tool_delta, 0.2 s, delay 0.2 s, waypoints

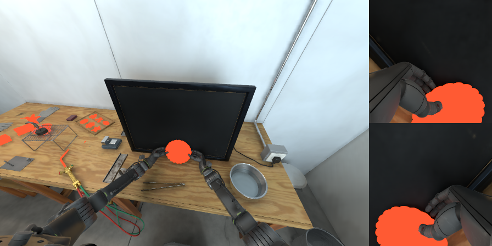R 40 644 446, -86 -3 50, 47 32 82, 24, tips 13 21 104, 18 58 105, 3 58 106, -11 58 102, -23 60 92. L -115 642 464, 95 -3 30, 28 -33 -90, 25, tips 13 -21 104, 18 -58 105, 3 -57 105, -11 -58 102, -24 -59 92. Base. Head 9 41. Camera 1501, 0 66 75, 100 0 0

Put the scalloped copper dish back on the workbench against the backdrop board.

R505506483499501499501t500499500i500500500m500500500r500500500l499500500 L509494486500500500501t500501500i500500500m500500500r500500500l500500500 B500501500 E499500
